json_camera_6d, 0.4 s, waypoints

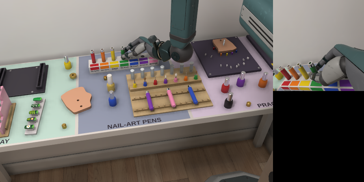R -45 -139 1058, -87 37 31, -3 -68 73, 2, tips 15 35 124, 16 58 125, 6 45 62. Base. Camera 674, -5 -73 -68
{"arm": {"position": [-0.045, -0.139, 1.058], "rotation": [-0.484, -0.629, -0.608, -0.032, -0.681, 0.731], "gripper": 0.002, "thumb": [0.015, 0.035, 0.124], "index": [0.016, 0.058, 0.125], "middle": [0.006, 0.045, 0.062]}, "base": [0.000, 0.000, 0.000]}

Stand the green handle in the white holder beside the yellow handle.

{"arm": {"position": [-0.046, -0.139, 1.059], "rotation": [-0.484, -0.629, -0.608, -0.033, -0.681, 0.731], "gripper": 0.003, "thumb": [0.016, 0.032, 0.124], "index": [0.016, 0.060, 0.125], "middle": [0.006, 0.045, 0.063]}, "base": [0.000, 0.000, 0.000]}
